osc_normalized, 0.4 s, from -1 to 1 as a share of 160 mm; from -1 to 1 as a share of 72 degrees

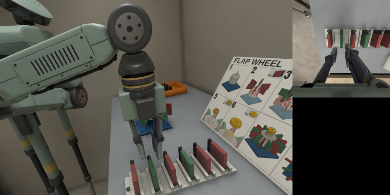R 498 -428 132, 0 0 -100, 100 0 0, 23. Base. Camera 464 -685 349, 16 93 -34, 97 -22 -14

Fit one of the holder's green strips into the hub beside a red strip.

[0.000, 0.000, -0.203, 0.000, 0.000, 0.000, 0.62, 0.000, 0.000, 0.000]
